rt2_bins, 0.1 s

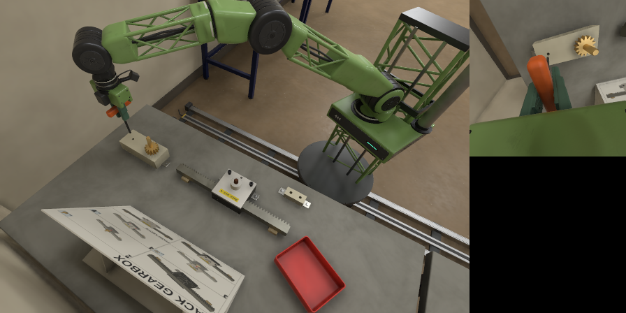R 1067 -320 152, -1 0 -100, -42 91 0, 17. Base. Camera 1104 368 763, -35 -48 -81, -84 55 4

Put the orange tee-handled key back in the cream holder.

0 128 128 125 128 128 128 255 128 128 128
